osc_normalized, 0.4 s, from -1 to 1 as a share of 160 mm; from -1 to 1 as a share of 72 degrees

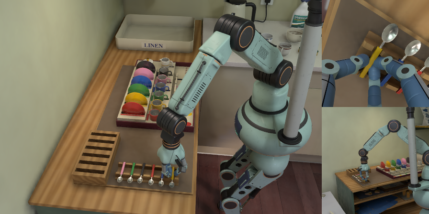R 367 399 37, 0 -1 -100, 100 0 0, 4, tips 0 -18 146, 5 2 147, -6 2 148. Base. Camera 315 1126 940, 9 -77 -63, -99 -12 0

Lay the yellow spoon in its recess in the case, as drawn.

[0.003, -0.024, 0.143, 0.007, 0.001, 0.014, 0.98, 0.000, -0.014, 0.003, 0.010, 0.004, 0.011, -0.016, 0.003, 0.011, 0.000, 0.000, 0.000]
